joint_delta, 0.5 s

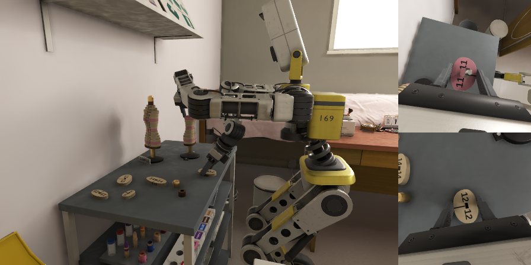R joints 96 -20 -114 93 -113 82 129, 360 129 19, 54 -9 -84, -16 -99 0, 53. L joints 89 14 -72 76 -79 78 -28, 492 -69 209, -1 -54 -84, -100 0 0, 55. Torso joints 286. Base. Camera 128 1033 391, 27 -93 -23, -96 -28 0

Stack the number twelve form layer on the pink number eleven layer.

R499500499500500499500498 L500500500500500500500525 B500500500
